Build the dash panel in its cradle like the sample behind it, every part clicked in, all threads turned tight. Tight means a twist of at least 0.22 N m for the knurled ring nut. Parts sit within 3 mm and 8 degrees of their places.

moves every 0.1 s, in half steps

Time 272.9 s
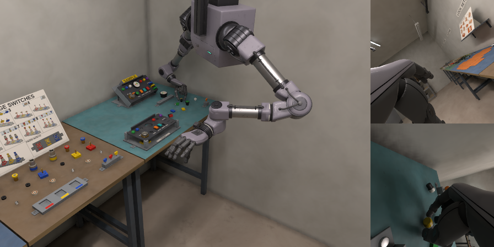C530 R503742759504583444598485486011t515527624i522564626m505543574r489540566l473538560e514643757 L500689514454577455555564553096t515512623i526395624m505394625r484394622l460398603e614644536

Rt500504500i500495499
Rt500504500i500494500
hold
Ri500497499
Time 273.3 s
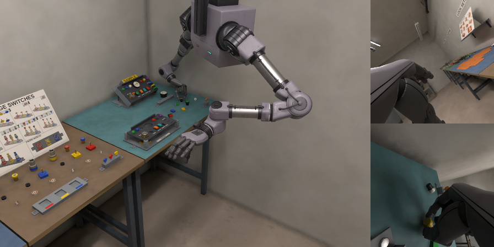C530 R503742759504583444598485486007t515530625i522560627m505543574r489540566l473538560e514643757 L500689514454577455555564553096t515512623i526395624m505394625r484394622l460398603e614644536

Rt501508497i499492496m500500498r500500498l500500498
Rt502514496i499487494m500500497r500500497
Rm500500497l500500497
Rt502514496i499487495m500500497r500500497
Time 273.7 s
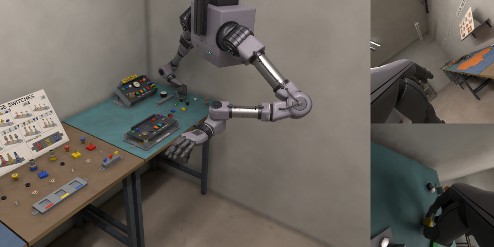C530 R503742759504583444598485486005t514531624i522559625m505543571r489541563l473538557e514643757 L500689514454577455555564553096t515512623i526395624m505394625r484394622l460398603e614644536

Rm500500497r500500497l500500498
Rm500500497l500500498
Rm500500497r500500497l500500498
R500498500
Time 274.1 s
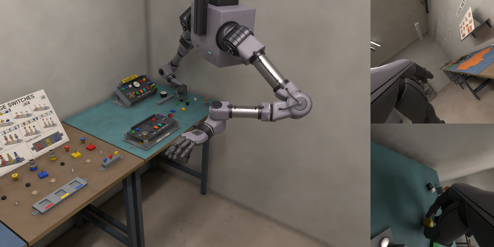C530 R503742759504583444598485486005t513531624i521559625m505543567r489541559l473538555e514643757 L500689514454577455555564553096t515512623i526395624m505394625r484394622l460398603e614644536

R500492500t504513496m500500497r500501497l500501498
R499486502
R499484502
R499478502m500501498r500501499l500501498
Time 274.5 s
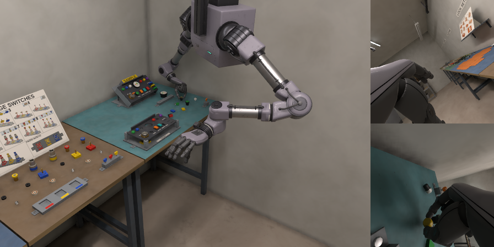C530 R503739759504583444598485486005t514531624i522559625m505543564r488542557l473539553e515640759 L500689514454577455555564553096t515512623i526395624m505394625r484394622l460398603e614644536

R500470500
R491462511502498501500
R473462530506494501500
R449460534507490503500
